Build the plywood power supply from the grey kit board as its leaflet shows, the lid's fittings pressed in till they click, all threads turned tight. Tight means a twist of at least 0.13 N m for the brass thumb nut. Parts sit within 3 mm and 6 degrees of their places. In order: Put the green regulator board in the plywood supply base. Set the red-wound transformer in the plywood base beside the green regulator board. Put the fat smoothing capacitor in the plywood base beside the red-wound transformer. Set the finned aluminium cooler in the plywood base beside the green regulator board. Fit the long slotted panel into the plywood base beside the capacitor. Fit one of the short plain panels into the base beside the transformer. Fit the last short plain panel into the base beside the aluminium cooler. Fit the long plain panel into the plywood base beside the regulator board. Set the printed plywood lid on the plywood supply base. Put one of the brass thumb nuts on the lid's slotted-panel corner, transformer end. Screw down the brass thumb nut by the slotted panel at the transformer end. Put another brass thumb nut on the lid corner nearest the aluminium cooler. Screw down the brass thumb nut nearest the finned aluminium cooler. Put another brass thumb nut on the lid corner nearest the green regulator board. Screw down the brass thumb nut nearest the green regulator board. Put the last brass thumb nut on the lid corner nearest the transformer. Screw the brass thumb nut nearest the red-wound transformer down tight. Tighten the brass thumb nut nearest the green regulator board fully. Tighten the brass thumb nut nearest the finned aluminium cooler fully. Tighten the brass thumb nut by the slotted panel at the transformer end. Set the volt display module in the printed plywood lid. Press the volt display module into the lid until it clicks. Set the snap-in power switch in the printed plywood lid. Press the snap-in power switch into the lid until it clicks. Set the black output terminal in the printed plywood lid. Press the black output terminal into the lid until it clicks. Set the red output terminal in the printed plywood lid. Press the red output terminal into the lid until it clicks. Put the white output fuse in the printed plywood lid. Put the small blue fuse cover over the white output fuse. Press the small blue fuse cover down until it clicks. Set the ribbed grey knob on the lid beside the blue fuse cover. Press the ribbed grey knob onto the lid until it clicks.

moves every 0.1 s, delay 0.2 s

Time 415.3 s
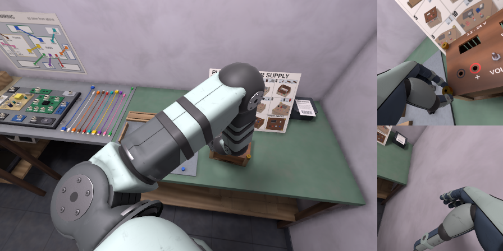C552 R631553207500600500568500573081t513490603i518589604m503590605r489590602e559502209 L524667353499600501526501403005t511474604i516451606m506463559r492465552e521554314 E543552

hold
Lt497498500i503502500
Lt495500500i505500499
Lt495501500i505499499
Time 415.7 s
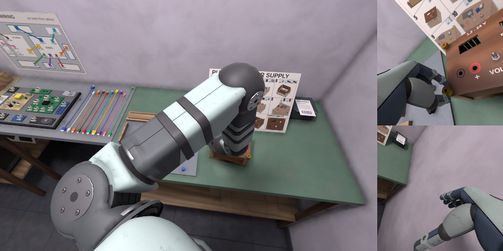C552 R631553207500600500568500573081t513490603i518589604m503590605r489590602e559502209 L524667353500600501526501403002t506472605i521452607m506463559r492465552e521554314 E543552

Lt499504499i500497499
Lt505506500i494494500
Lt511506500i489494500
Lt512504500i489496500
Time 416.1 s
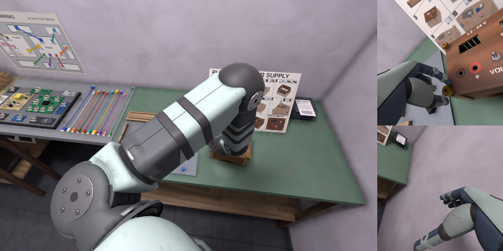C552 R631553207500600500568500573081t513490603i518589604m503590605r489590602e559502209 L524667353499600501526501403003t502473605i525451606m506463559r492465552e521554314 E543552

Lt508499499i493502499
Lt504492498i498509498
Lt501487497i501514497
Lt498487497i502513497
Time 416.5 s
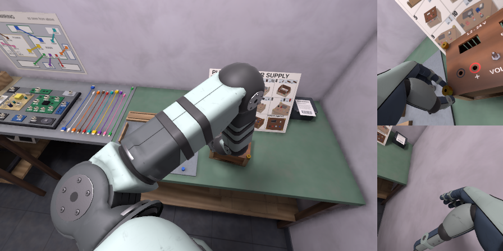C552 R631553207500600500568500573081t513490603i518589604m503590605r489590602e559502209 L524667353499600501526501403011t514478604i513446605m506463559r492465552e521554314 E543552

Li502512497
Li503512496
Lt498488497
Lt498487497i503513496
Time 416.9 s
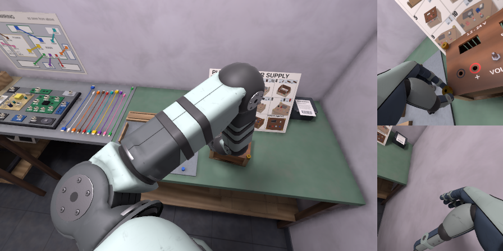C552 R631553207500600500568500573081t513490603i518589604m503590605r489590602e559502209 L524667353500600501526501403006t513474604i513450606m506463559r492465552e521554314 E543552

Lt498486497i502513496
Li502513496
Lt500485497i501514496
hold
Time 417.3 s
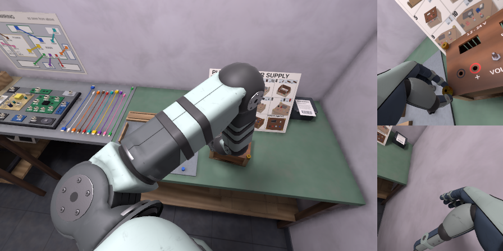C552 R631553207500600500568500573081t513490603i518589604m503590605r489590602e559502209 L524667353500600501526501403005t510474604i517451606m506463559r492465552e521554314 E543552

Lt496497500i503503499
Lt495500500i504501499
Lt495501500i505499499
Lt498503500i502497500
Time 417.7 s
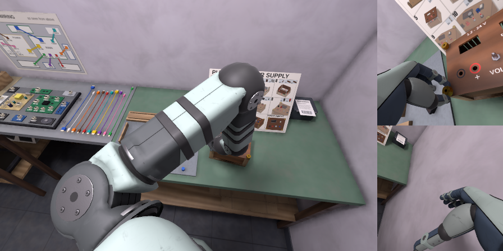C552 R631553207500600500568500573081t513490603i518589604m503590605r489590602e559502209 L524667353500600501526501403002t506472605i522452607m506463559r492465552e521554314 E543552

Lt504505500i497495500
Lt510506500i491494500
Lt512505500i488495500
Lt509501499i491499499
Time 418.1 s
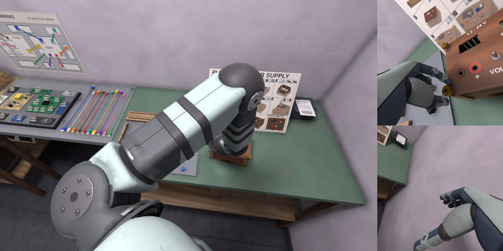C552 R631553207500600500568500573081t513490603i518589604m503590605r489590602e559502209 L524667353499600501526501403005t502474605i525450606m506463559r492465552e521554314 E543552

L499500500t505495499i496506499
Lt502488498i500512498
Lt501486497i502514497
Lt498488497
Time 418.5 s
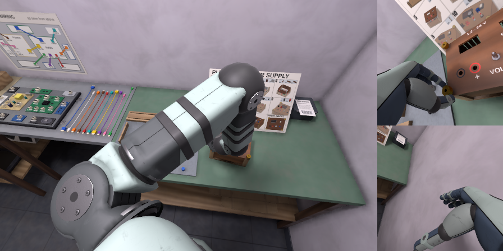C552 R631553207500600500568500573081t513490603i518589604m503590605r489590602e559502209 L524667353500600501526501403009t514477604i513447605m506463559r492465552e521554314 E543552

Li503512496
Lt498488497
Lt498487497i503513496
hold
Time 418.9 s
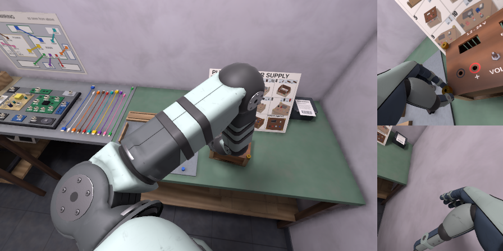C552 R631553207500600500568500573081t513490603i518589604m503590605r489590602e559502209 L524667353500600501526501403005t513474604i514450606m506463559r492465552e521554314 E543552

Lt499486497i501513496
Lt500486497i500514496
Lt501486497
Lt502486497i499514495
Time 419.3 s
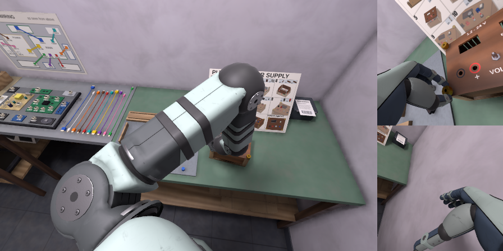C552 R631553207500600500568500573081t513490603i518589604m503590605r489590602e559502209 L524667353500600501526501403004t509473605i518451606m506463559r492465552e521554314 E543552

Lt496498499i503502499
Lt494501499i505499499
Lt496502500
Lt501505500i500496500
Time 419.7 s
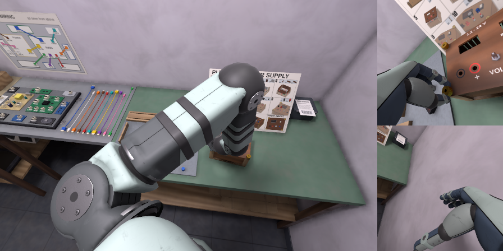C552 R631553207500600500568500573081t513490603i518589604m503590605r489590602e559502209 L524667353500600501526501403001t505472605i522453606m506463559r492465552e521554314 E543552

Lt507506500i493494500
Lt512506500i489494500
Lt511503500i489497500
Lt507498499i494503499
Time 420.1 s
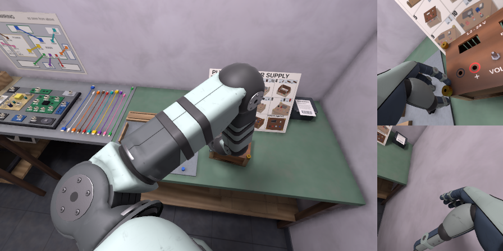C552 R631553207500600500568500573081t513490603i518589604m503590605r489590602e559502209 L524667353499600501526501403007t504475604i523449606m506463559r492465552e521554314 E543552

Lt503490498i499510498
Lt501486497i501514497
Lt498488498i502513497
hold
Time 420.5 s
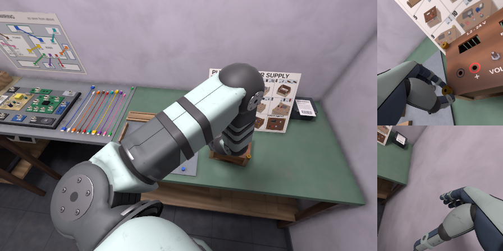C552 R631553207500600500568500573081t513490603i518589604m503590605r489590602e559502209 L524667353499600501526501403007t514476604i513449605m506463559r492465552e521554314 E543552

Lt498488497i503513496
hold
Lt498487496i503513495
Lt498486496
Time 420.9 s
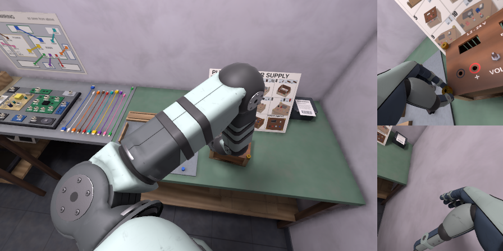C552 R631553207500600500568500573081t513490603i518589604m503590605r489590602e559502209 L524667353500600501526501403005t513474605i514450606m506463559r492465552e521554314 E543552

Lt498486497i502514496
Lt500485497
Li500514496
Lt497497500i503503499
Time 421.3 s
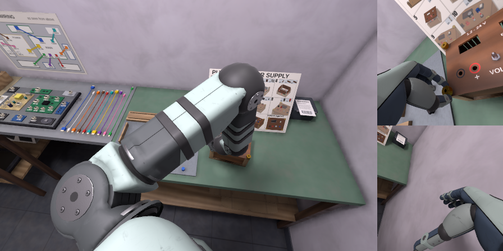C552 R631553207500600500568500573081t513490603i518589604m503590605r489590602e559502209 L524667353500600501526501403004t509473604i518451606m506463559r492465552e521554314 E543552

Lt495500500i504500499
Lt495501500i504499499
Lt499503500i501497500
Lt505506500i496494500
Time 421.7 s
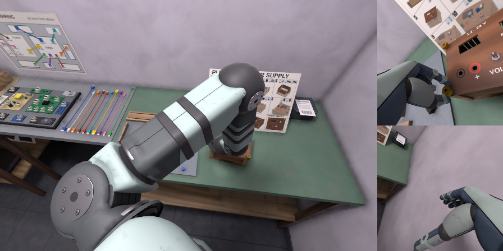C552 R631553207500600500568500573081t513490603i518589604m503590605r489590602e559502209 L524667353499600501526501403002t504472605i523452606m506463559r492465552e521554314 E543552

Lt510507500i490494500
Lt512505500i488496500
Lt509500499i492501499
Lt504493498i497507498
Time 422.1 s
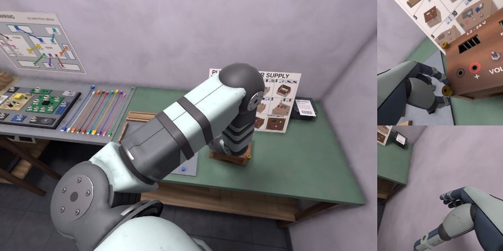C552 R631553207500600500568500573081t513490603i518589604m503590605r489590602e559502209 L524667353499600501526501403009t507476605i521447606m506463559r492465552e521554314 E543552

Lt501487497i501513497
Lt500486497i502514497
Lt498488498
Lt498488497
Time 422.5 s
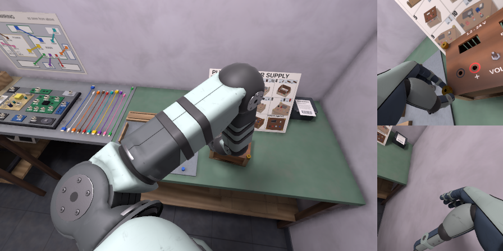C552 R631553207500600500568500573081t513490603i518589604m503590605r489590602e559502209 L524667353499600501526501403006t514475604i513449605m506463559r492465552e521554314 E543552

Lt498488497i503513496
Lt498487496
Li504513496
Lt499486497
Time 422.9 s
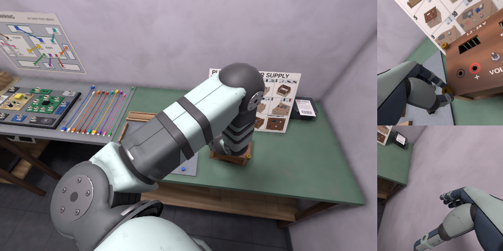C552 R631553207500600500568500573081t513490603i518589604m503590605r489590602e559502209 L524667353500600501526501403005t513474605i514450606m506463559r492465552e521554314 E543552

Lt499485497i501514495
Li499514495
hold
Lt496499500i504501500
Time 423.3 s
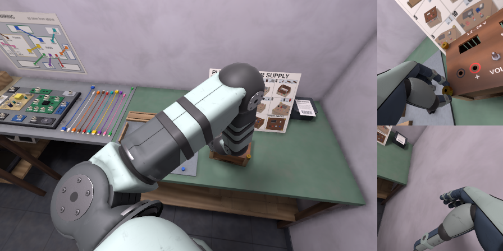C552 R631553207500600500568500573081t513490603i518589604m503590605r489590602e559502209 L524667353500600501526501403003t508473605i520451606m506463559r492465552e521554314 E543552

Lt495501500i505499500
Lt496503500i503498500
Lt502505500i498495500
Lt508507500i492494500
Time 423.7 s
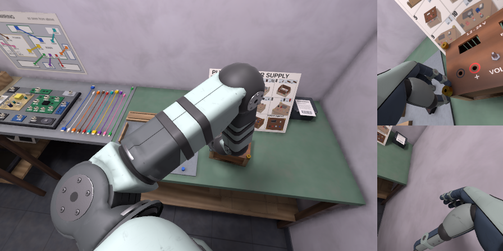C552 R631553207500600500568500573081t513490603i518589604m503590605r489590602e559502209 L524667353499600501526501403002t503472605i524452606m506463559r492465552e521554314 E543552

Lt512505500i488495500
Lt510502499i490498499
Lt506496499i495504499
Lt503489498i500511498
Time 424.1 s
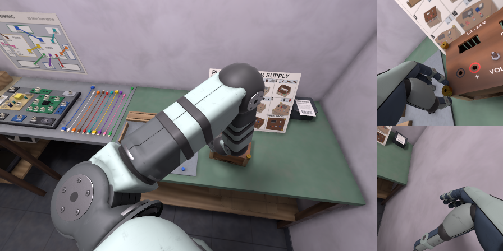C552 R631553207500600500568500573081t513490603i518589604m503590605r489590602e559502209 L524667353499600501526501403010t509478605i518447606m506463559r492465552e521554314 E543552

Lt501486497i502514497
Lt498488497i502513496
hold
Lt498488497i503513496
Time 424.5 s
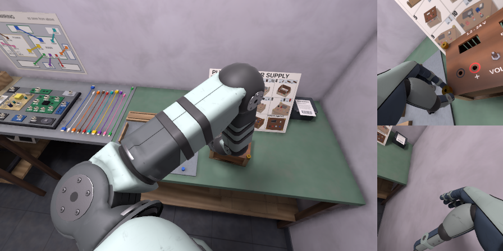C552 R631553207500600500568500573081t513490603i518589604m503590605r489590602e559502209 L524667353500600501526501403006t514474604i513450606m506463559r492465552e521554314 E543552

hold
Lt498487497i503513496
Lt499486497i502513495
Lt499486497i502514495
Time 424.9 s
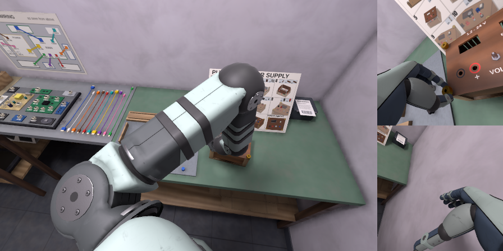C552 R631553207500600500568500573081t513490603i518589604m503590605r489590602e559502209 L524667353499600501526501403005t511474604i516450606m506463559r492465552e521554314 E543552

Lt500485497
Li499514496
Lt497498500i502502500
Lt495501500i503499500
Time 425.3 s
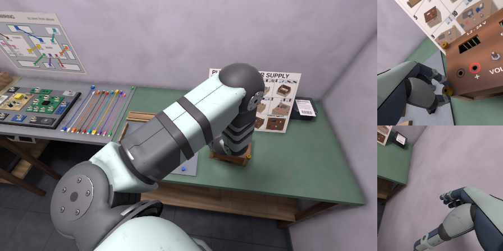C552 R631553207500600500568500573081t513490603i518589604m503590605r489590602e559502209 L524667353499600501526501403001t506472604i522453606m506463559r492465552e521554314 E543552

Lt496502500i503498499
Lt500504500i500496500
Lt506506500i494494500
Lt511507500i489494500
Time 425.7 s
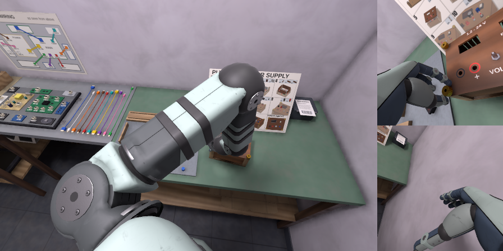C552 R631553207500600500568500573081t513490603i518589604m503590605r489590602e559502209 L524667353499600501526501403002t501472604i525452606m506463559r492465552e521554314 E543552

Lt512505500i489496500
Lt508499499i493502499
Lt504492498i498509498
Lt501486497i501514497
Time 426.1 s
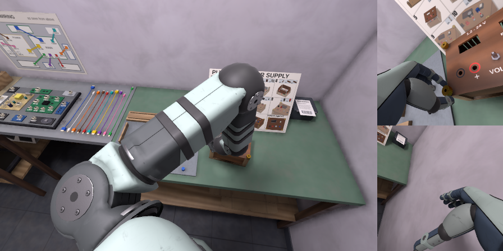C552 R631553207500600500568500573081t513490603i518589604m503590605r489590602e559502209 L524667353500600501526501403012t513479605i514445606m506463559r492465552e521554314 E543552

Lt498487498i502514497
Lt498488497
Lt498488497i503513496
hold
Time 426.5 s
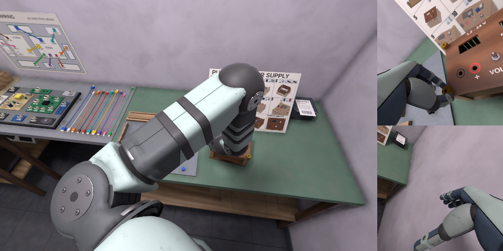C552 R631553207500600500568500573081t513490603i518589604m503590605r489590602e559502209 L524667353500600501526501403006t513475604i513450606m506463559r492465552e521554314 E543552

Lt498487496i503513495
Lt498486497i503513495
hold
Lt499485497i501514496
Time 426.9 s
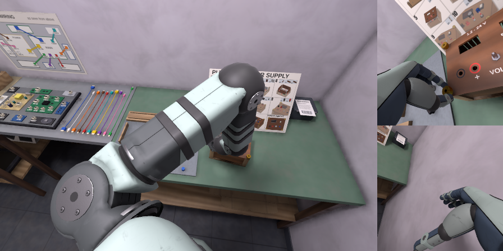C552 R631553207500600500568500573081t513490603i518589604m503590605r489590602e559502209 L524667353500600501526501403005t511474604i516450606m506463559r492465552e521554314 E543552

Li500514496
Lt496497500i503503500
Lt496500500i504501499
Lt495501500i503498499
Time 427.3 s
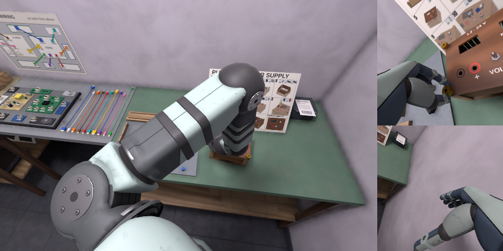C552 R631553207500600500568500573081t513490603i518589604m503590605r489590602e559502209 L524667353499600501526501403002t506472605i522452606m506463559r492465552e521554314 E543552

Lt498503499i501497499
Lt503505500i497495500
Lt509506500i491494500
Lt512505500i488495500
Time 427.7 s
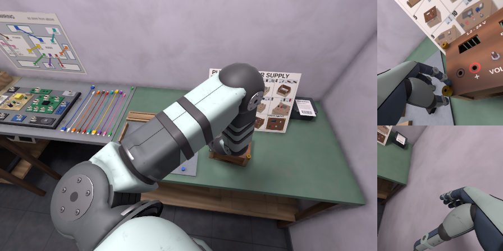C552 R631553207500600500568500573081t513490603i518589604m503590605r489590602e559502209 L524667353499600501526501403004t502473604i525451605m506463559r492465552e521554314 E543552

Lt510501500i491499500
Lt505495499i496506499
Lt502488498i500513498
Lt501486497i502515497
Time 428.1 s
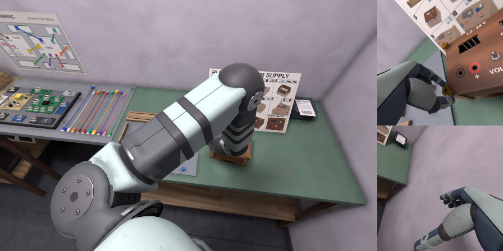C552 R631553207500600500568500573081t513490603i518589604m503590605r489590602e559502209 L524667353499600501526501403011t514478605i513446606m506463559r492465552e521554314 E543552

Lt498488497i502513496
Li503513496
Lt498488496
Lt498487496i503513495
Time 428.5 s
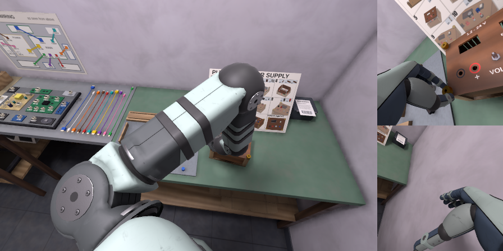C552 R631553207500600500568500573081t513490603i518589604m503590605r489590602e559502209 L524667353500600501526501403006t513475605i513450606m506463559r492465552e521554314 E543552

Lt498486496i503513495
Lt498486497
Lt499485497
Li500514496
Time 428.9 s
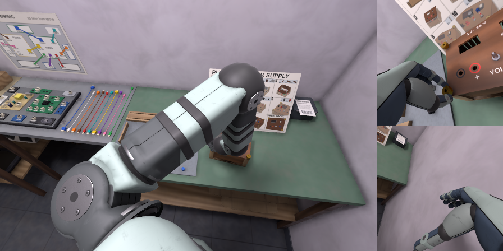C552 R631553207500600500568500573081t513490603i518589604m503590605r489590602e559502209 L524667353499600501526501403005t510474604i518451606m506463559r492465552e521554314 E543552

hold
Lt496498500i503502500
Lt495501500i504499499
Lt496502500i502497499
